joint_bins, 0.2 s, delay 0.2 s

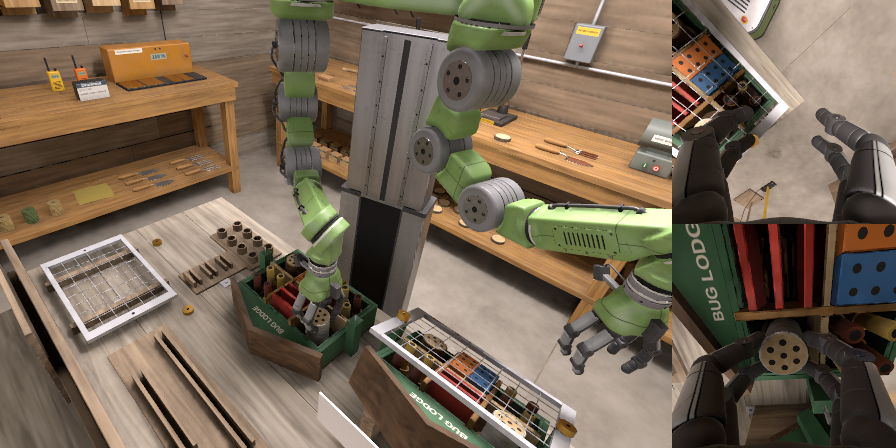R joints -41 -26 54 72 136 124 15, 342 31 899, 1 0 -100, -96 29 -1, 39, tips 19 -28 146, 18 28 146, -18 26 146, -18 -27 146. L joints 59 -17 77 58 74 -164 -42, 290 541 1061, 0 0 -100, -54 84 0, 70, tips 19 43 147, 18 -43 147, -18 -43 147, -18 43 147. Torso joints 830. Base. Camera 864 310 1581, -74 -36 -57, -48 87 7

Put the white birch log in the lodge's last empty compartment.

128 128 128 128 128 128 128 90 128 127 128 128 130 128 128 129 128 128 126 128 128 128 128 128 128 128 128 141 128 128 128 128 128 128 128 128 128 128 128 128 128 128 128 128
